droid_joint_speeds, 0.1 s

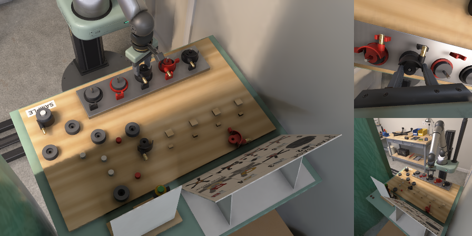R joints 24 18 30 120 -12 45 -4, 454 21 873, 0 0 -100, 32 -95 0, 43. Torso joints 422. Camera 1214 -358 1988, -41 30 -86, 49 87 7

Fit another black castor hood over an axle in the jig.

[-0.02, 0.04, -0.02, 0.02, -0.04, -0.06, 0.03, 0.72, 0.000]
